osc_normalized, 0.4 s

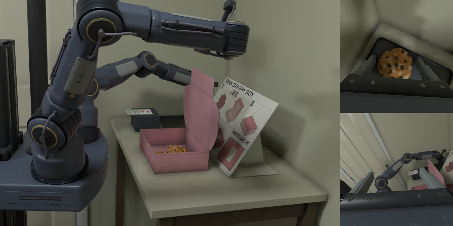R 415 -55 483, -34 94 -7, 90 30 -33, 110. L 654 658 20, 47 31 -83, 56 -83 0, 97. Base. Camera 278 -1165 587, 8 95 -29, 100 -6 6

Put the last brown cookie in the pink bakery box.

[0.000, 0.000, 0.000, 0.000, 0.000, 0.000, -1.00, -0.002, 0.002, 0.001, -0.003, 0.008, -0.001, -0.67, 0.000, 0.000, 0.000]
